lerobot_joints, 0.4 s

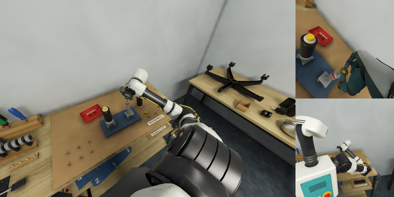R joints 12 49 118 42 -83 21, 474 -388 215, 0 0 -100, 100 0 0, 11, tips 18 29 107, 18 64 108, 6 45 63, -10 43 56, -22 41 51. Torso joints 336. Base. Head -51 42. Camera 64 -70 701, 43 -57 -70, -78 -62 3
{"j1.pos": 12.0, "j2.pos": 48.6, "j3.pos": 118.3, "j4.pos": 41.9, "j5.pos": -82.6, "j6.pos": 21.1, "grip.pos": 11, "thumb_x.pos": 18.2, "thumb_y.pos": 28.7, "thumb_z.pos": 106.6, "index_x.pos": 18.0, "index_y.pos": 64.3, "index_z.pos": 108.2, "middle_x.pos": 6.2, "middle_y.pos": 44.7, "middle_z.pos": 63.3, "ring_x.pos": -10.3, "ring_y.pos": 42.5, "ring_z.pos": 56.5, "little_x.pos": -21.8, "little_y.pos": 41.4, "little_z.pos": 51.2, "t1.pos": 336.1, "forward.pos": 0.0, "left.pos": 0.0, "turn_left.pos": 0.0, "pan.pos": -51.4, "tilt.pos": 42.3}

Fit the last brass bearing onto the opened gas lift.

{"j1.pos": 11.3, "j2.pos": 47.8, "j3.pos": 117.4, "j4.pos": 41.2, "j5.pos": -81.5, "j6.pos": 20.2, "grip.pos": 0, "thumb_x.pos": 17.9, "thumb_y.pos": 31.9, "thumb_z.pos": 105.0, "index_x.pos": 18.5, "index_y.pos": 60.5, "index_z.pos": 106.7, "middle_x.pos": 6.2, "middle_y.pos": 44.7, "middle_z.pos": 63.2, "ring_x.pos": -10.4, "ring_y.pos": 42.8, "ring_z.pos": 56.2, "little_x.pos": -21.4, "little_y.pos": 41.4, "little_z.pos": 51.1, "t1.pos": 336.1, "forward.pos": 0.0, "left.pos": 0.2, "turn_left.pos": 0.0, "pan.pos": -51.3, "tilt.pos": 42.3}
